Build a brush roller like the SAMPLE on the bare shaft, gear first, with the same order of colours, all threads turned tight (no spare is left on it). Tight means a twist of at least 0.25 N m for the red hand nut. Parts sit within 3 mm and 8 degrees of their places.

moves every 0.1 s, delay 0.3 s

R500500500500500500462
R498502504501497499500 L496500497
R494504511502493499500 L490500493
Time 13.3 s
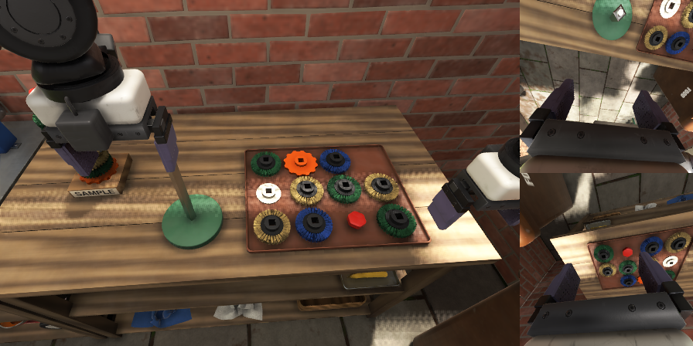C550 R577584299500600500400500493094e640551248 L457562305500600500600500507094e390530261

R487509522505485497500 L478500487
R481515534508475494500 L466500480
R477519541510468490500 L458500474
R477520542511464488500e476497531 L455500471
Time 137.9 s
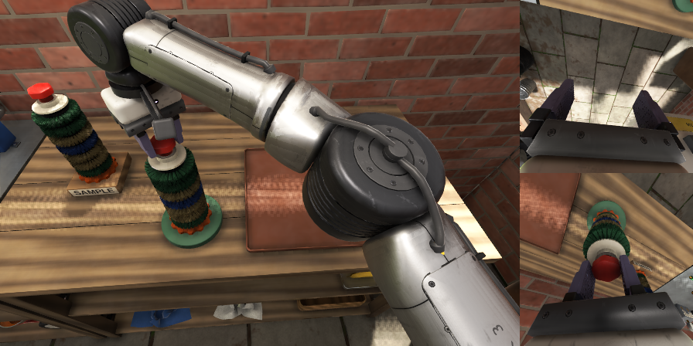C550 R456578330500600500414500450041e524549288 L397561265500600500600500507094e352553209

R500500502500547500500
R500500502500544500500
R500500501500542500500
R500500501501540500500
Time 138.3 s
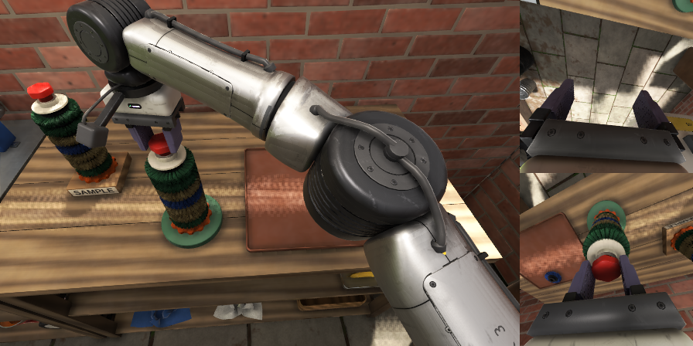C550 R456578330500600500404500527041e524547287 L397561266500600500600500507094e352553209

R500500501500538500500e500496499
R500500501500535500500
R500500501500532500500
R500500501500527500500
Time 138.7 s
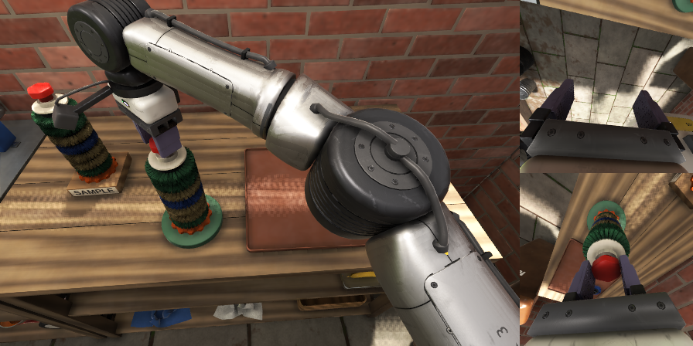C550 R456578330500600500435500576041e524547287 L397560266500600500600500507094e352553209

R500500501500521500500
R500500501500512500500
hold
hold
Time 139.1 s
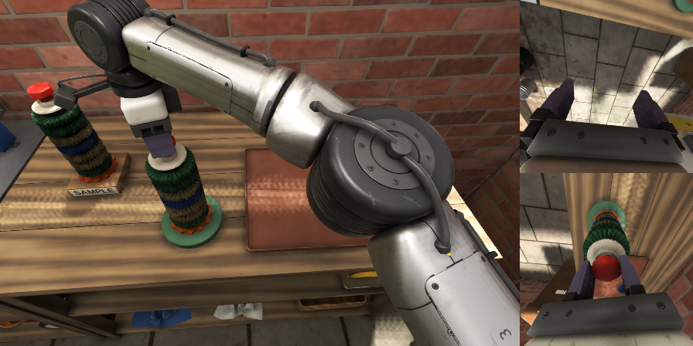C550 R456578330500600500471500596041e524546287 L397560265500600500600500507094e352553209

R500500501500502500515
hold
hold
hold
hold
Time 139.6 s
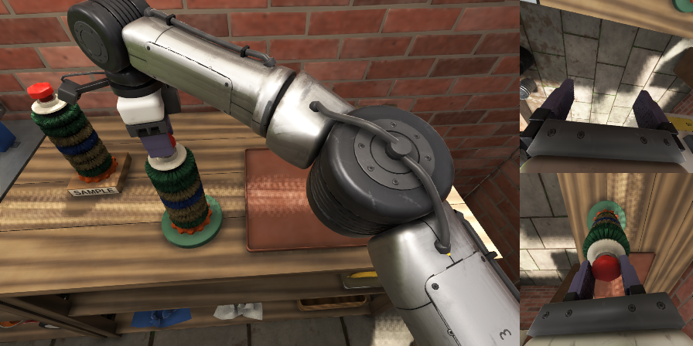C550 R456578330500600500476500597041e524546287 L397560265500600500600500507094e352553209

hold
R500499500500500500538
R500494500
R500486499
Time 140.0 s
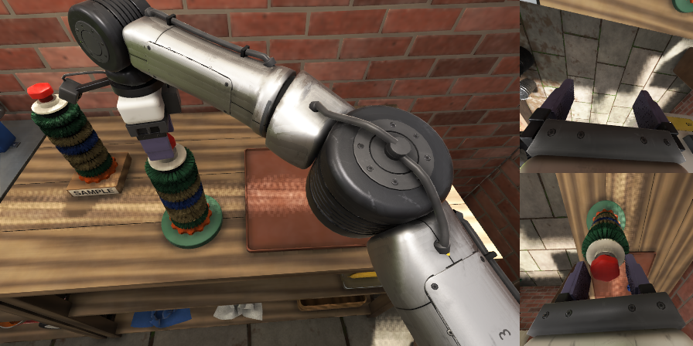C550 R456578330500600500478500597056e524546287 L397560265500600500600500507094e352553209

R502472497
R505460493
R514463483e520476500
R523476472e543479508
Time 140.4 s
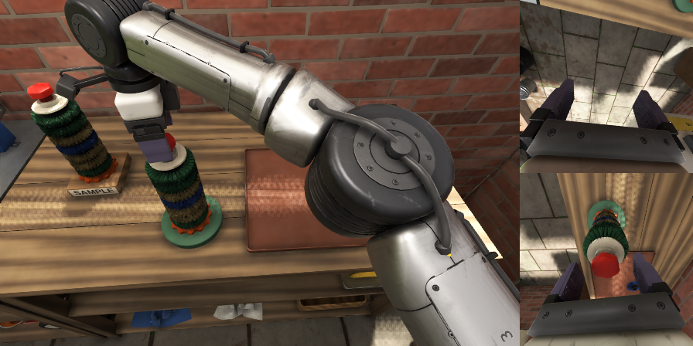C550 R456574330500600500478500598087e523544286 L397560265500600500600500507094e352553209

R531485464e555478508
R532489461e553475502
R527492466e543474496
R519496476e528481495
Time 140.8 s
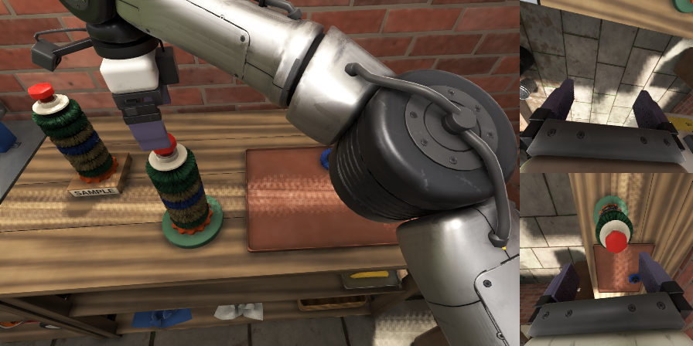C550 R463561322500600500478500597094e537534287 L397561266500600500600500507094e352553209

R511498487
hold
hold
R500501500
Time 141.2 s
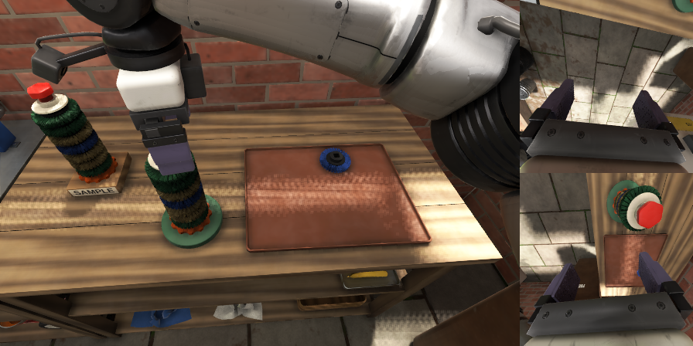C550 R473558310500600500478499597094e550526286 L397561265500600500600500507094e352553209

hold
hold
R500500500
hold
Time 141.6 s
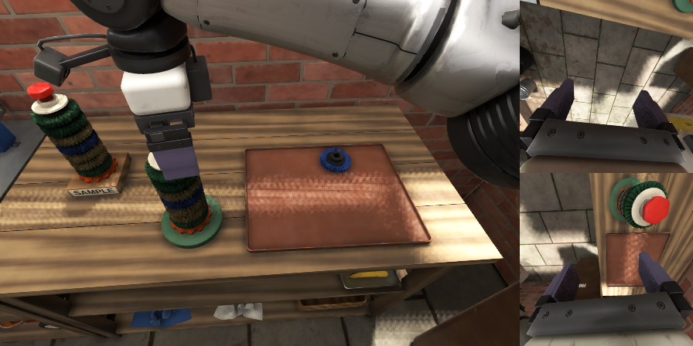C550 R474557309500600500478500597094e551526286 L397560265500600500600500507094e352553209

hold
hold
hold
hold
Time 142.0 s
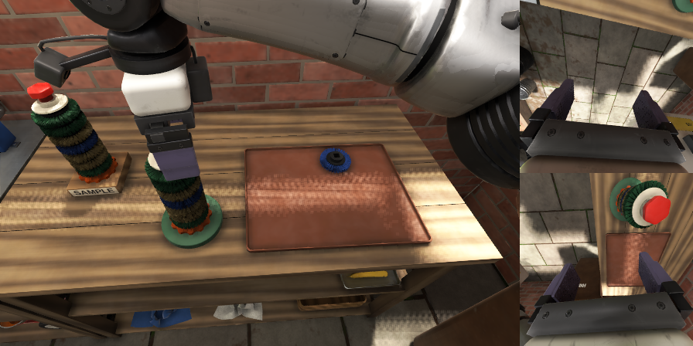C550 R474557309500600500478500597094e551526286 L397560265500600500600500507094e352553209

hold
hold
hold
hold
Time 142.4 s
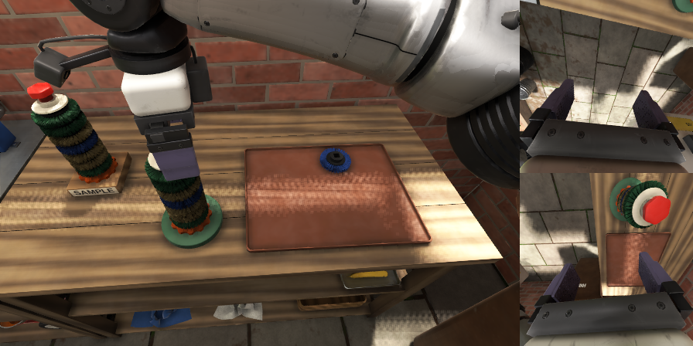C550 R474557309500600500478500597094e551526286 L397560265500600500600500507094e352553209

done
